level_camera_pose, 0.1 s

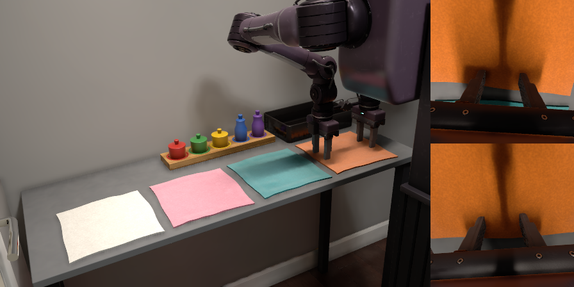R 481 627 1351, 0 100 0, -40 0 92, 50. L 310 625 1277, 0 100 0, 40 0 -92, 50. Base. Camera 646, -3 41 91, 100 7 0
R620657588500600500460500592050 L578656569500600500540500408050 B500500500

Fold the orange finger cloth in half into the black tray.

R620658588 L578657569
